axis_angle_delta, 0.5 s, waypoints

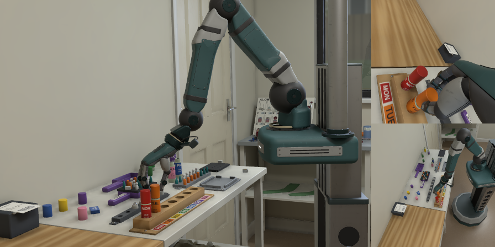R 477 133 109, 4 1 -100, 96 27 5, 20, tips 14 29 124, 21 66 125, 4 63 124. Base. Camera 245 1611 487, 9 -99 -12, -100 -8 -4

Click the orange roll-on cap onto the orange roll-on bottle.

position: 0.1 0.0 -1.8; rotation: -0.28 -0.79 -0.55 0.2; gripper: 0.5; thumb: 0.4 3.2 -1.4; index: -0.1 -2.3 -0.9; middle: 0.1 -1.0 -0.4
